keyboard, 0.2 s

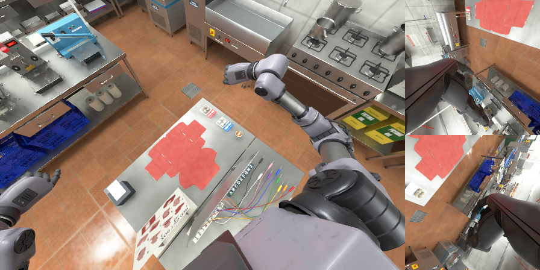R 137 491 506, -9 50 86, -90 33 -28, 8, tips 15 30 108, 22 63 109, 5 43 74, -11 40 66, -27 38 60. L -573 490 19, -77 49 40, -59 -33 -74, 71, tips 15 12 123, 26 -104 124, 5 -44 74, -11 -40 66, -27 -37 59. Base. Head -34 69. Camera 1063, 0 93 36, 100 0 0

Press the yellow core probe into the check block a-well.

B 0 -13 1.3
